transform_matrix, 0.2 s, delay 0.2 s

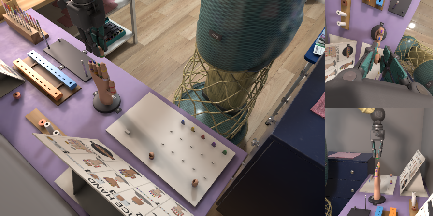R 646 -158 1114, 0 1 -100, -100 -7 0, 18. Camera 952 375 1628, -44 -37 -82, -67 74 2
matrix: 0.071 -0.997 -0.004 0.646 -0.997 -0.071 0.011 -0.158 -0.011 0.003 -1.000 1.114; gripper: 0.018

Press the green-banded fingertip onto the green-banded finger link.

matrix: 0.032 -0.999 0.001 0.653 -0.999 -0.032 -0.001 -0.177 0.001 -0.001 -1.000 1.085; gripper: 0.000
